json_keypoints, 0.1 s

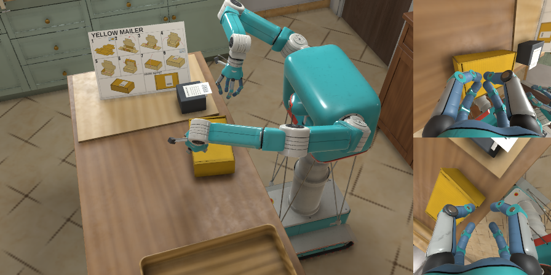R 408 -108 164, 27 18 -95, -95 20 -23, 40, tips 0 -26 124, 28 0 123, 0 28 124, -28 0 124. L 598 138 168, -2 -52 -85, 62 -68 40, 10, tips 0 13 121, 10 0 120, 0 -10 120, -11 0 120. Base. Camera 792 1161 1329, -15 -66 -73, -97 24 -2
{"right": {"points": [375.7, -129.6, 277.7, 436.1, -113.6, 171.0, 379.1, -101.7, 157.3], "thumb": [0.0, -25.7, 123.7], "index": [28.0, 0.0, 123.4], "middle": [0.0, 27.6, 123.7], "ring": [-28.2, 0.0, 123.7]}, "left": {"points": [600.7, 200.5, 270.3, 607.5, 128.1, 173.7, 589.3, 148.1, 161.9], "thumb": [0.0, 12.5, 121.0], "index": [9.9, 0.0, 120.3], "middle": [0.0, -10.4, 120.3], "ring": [-11.1, 0.0, 120.1]}, "base": [0.0, 0.0, 0.000]}

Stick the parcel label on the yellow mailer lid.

{"right": {"points": [364.6, -184.5, 273.9, 421.4, -150.6, 172.2, 388.4, -154.3, 158.8], "thumb": [0.0, -17.9, 120.6], "index": [15.9, 0.0, 119.3], "middle": [0.0, 15.0, 119.6], "ring": [-15.2, 0.0, 119.6]}, "left": {"points": [580.5, 238.8, 272.8, 580.2, 169.4, 173.8, 562.4, 189.3, 164.0], "thumb": [0.0, 8.7, 120.0], "index": [5.5, 0.0, 118.2], "middle": [0.0, -6.0, 118.2], "ring": [-6.3, 0.0, 118.6]}}
